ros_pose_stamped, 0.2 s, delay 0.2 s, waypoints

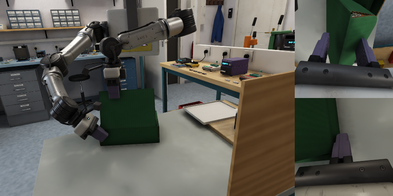R 627 -116 53, -2 71 -71, 100 2 0, 0. L 556 -62 205, 1 0 -100, -100 -2 -1, 56. Camera 1248 67 429, -94 -1 -34, 1 100 -5
right_pose: {position: {x: 0.6273, y: -0.1164, z: 0.0534}, orientation: {x: -0.648, y: -0.659, z: -0.266, w: 0.274}}
right_gripper: {position: 0.0000}
left_pose: {position: {x: 0.5557, y: -0.0622, z: 0.2051}, orientation: {x: -0.713, y: 0.702, z: -0.005, w: 0.004}}
left_gripper: {position: 0.0560}

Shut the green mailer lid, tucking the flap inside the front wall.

right_pose: {position: {x: 0.6271, y: -0.1156, z: 0.0534}, orientation: {x: -0.648, y: -0.659, z: -0.266, w: 0.274}}
right_gripper: {position: 0.0003}
left_pose: {position: {x: 0.5256, y: -0.0615, z: 0.1701}, orientation: {x: -0.712, y: 0.699, z: -0.047, w: 0.047}}
left_gripper: {position: 0.0558}
